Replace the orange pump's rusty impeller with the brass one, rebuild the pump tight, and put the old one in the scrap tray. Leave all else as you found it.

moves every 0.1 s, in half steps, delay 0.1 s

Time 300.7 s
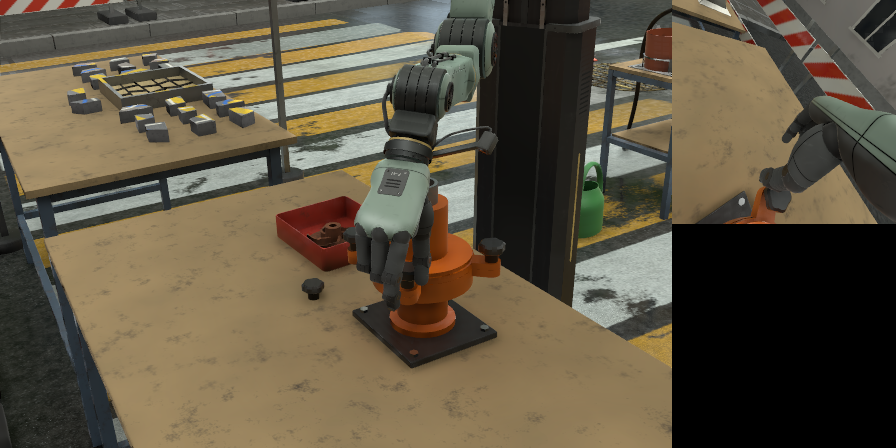C525 R514631475500600500455500411030t532522649i520590650m508552590r487548580e551575585

R469502549
R498508559t488495500
R522508555t489487501
R525508544t494481502
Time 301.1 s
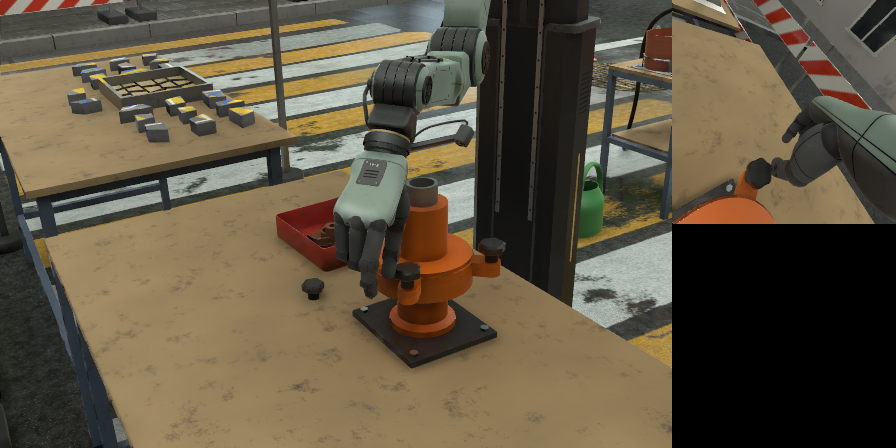C525 R511630484500600499455500411018t516534647i520590650m508552590r487548580e552583593

R514506531t499482502
R503504517t502489501
Rt504500500
Rt505504500
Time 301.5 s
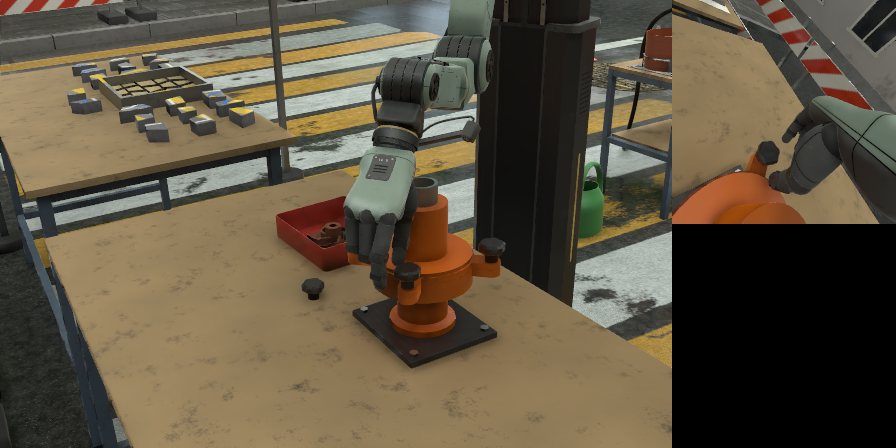C525 R513631489500600500455500411036t516516649i520590650m508552590r487548580e553586597

hold
R504498497
R512498484
R525500472t500501500
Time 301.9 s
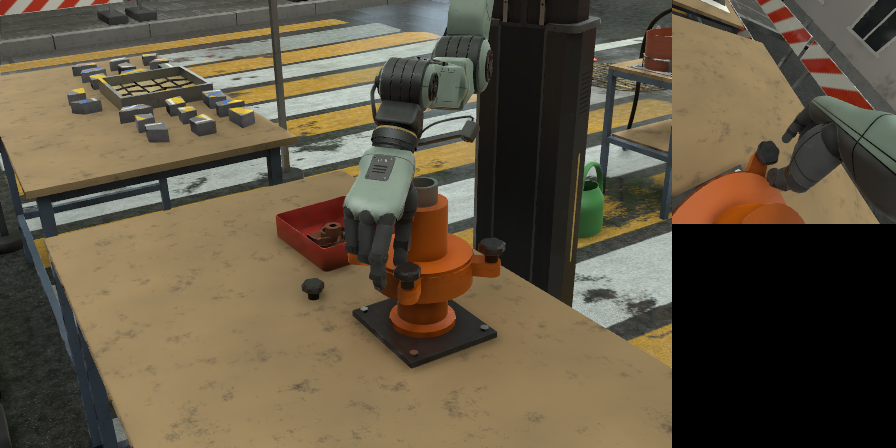C525 R514631487500600500455500411032t519520649i520590650m508552590r487548580e553585596

R550500467
R568500462
R537500447499500502500t507510500
R489500437
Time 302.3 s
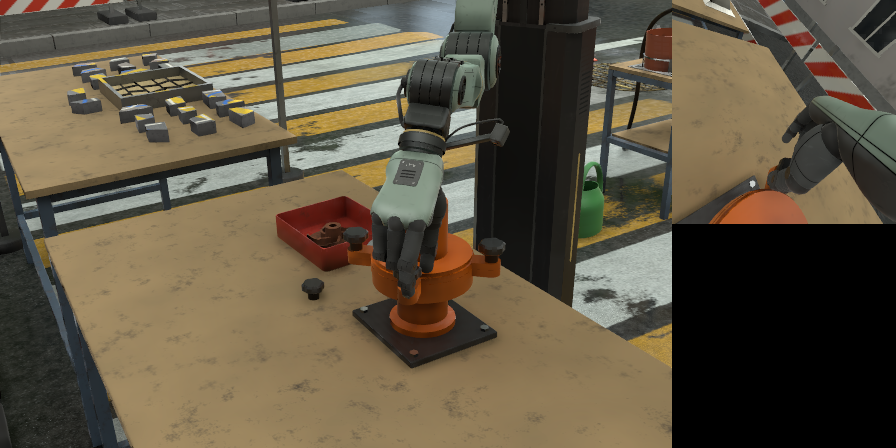C525 R524631479500600500455500411031t519521649i520590650m508552590r487548580e557581590

R459500451t501501500
R451498496t499499500
R447498530
R435500537
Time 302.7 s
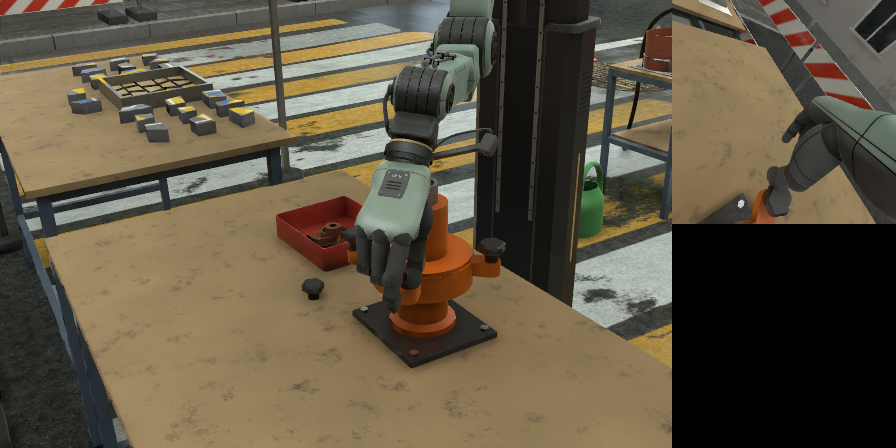C525 R514630475500600500455500411024t525528648i520590650m508552590r487548580e552576585

R440504544t494493500
R483506558t494491501
R522502564t498497500
R542500536t500500501
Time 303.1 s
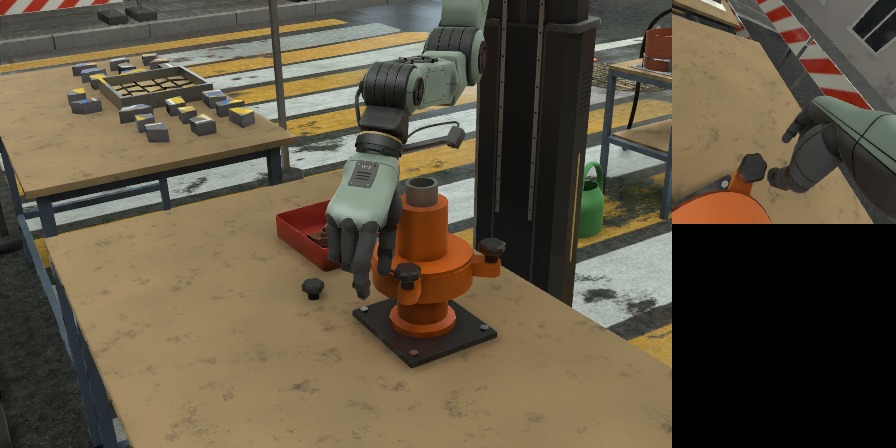C525 R509631486500600500455500411032t518520649i520590650m508552590r487548580e551584595

R546500492t501501500
R557500466
R570502461
R549500450t507508500
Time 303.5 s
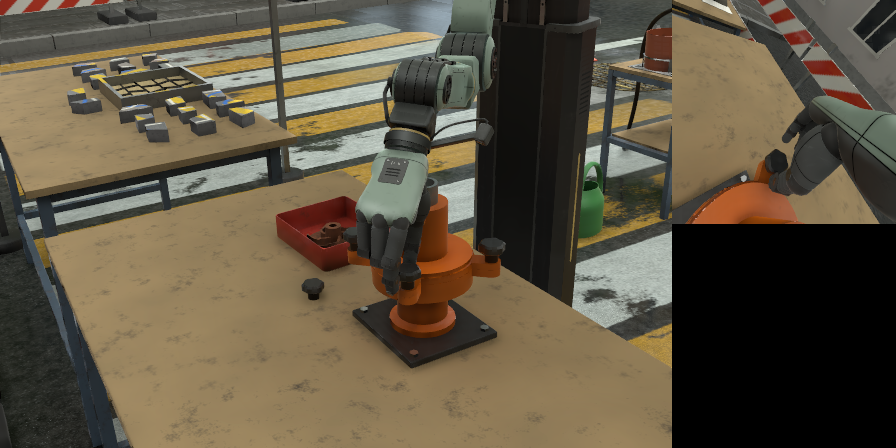C525 R521631483500600500455500410037t516515649i520590650m508552590r487548580e556584593

R500500440t505508500
R467498444t501502500
R454498480
R448498519t499499500
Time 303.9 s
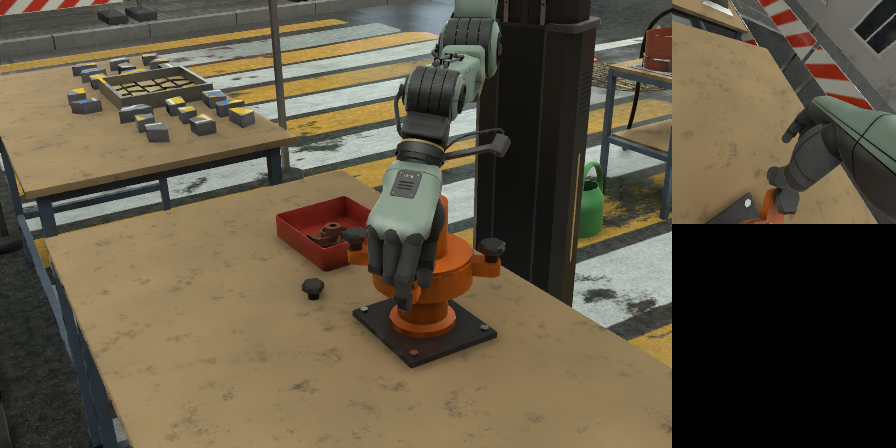C525 R518631473500600501456501410030t520522649i520590650m508552590r487548580e553575584

R437500538
R432502543
R468506556t493491501
R514502563t497494500
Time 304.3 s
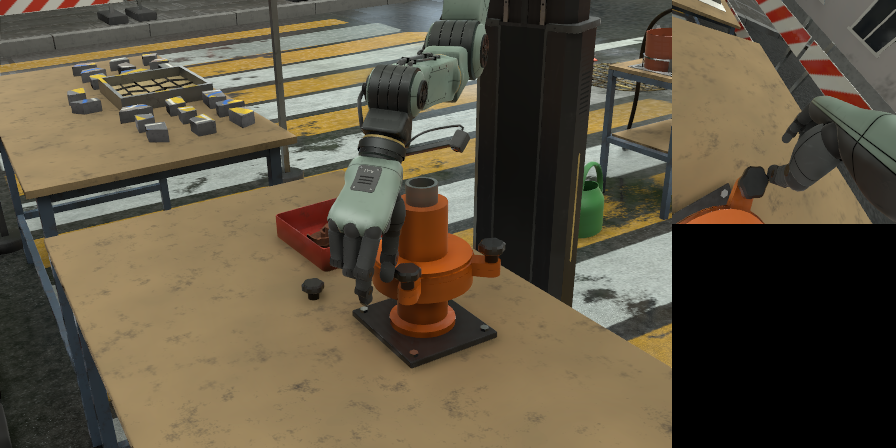C525 R507631482500600500455500411030t520522649i520590650m508552590r487548580e549579590

R540500546t500499500
R547500505
R553500473
R566500461
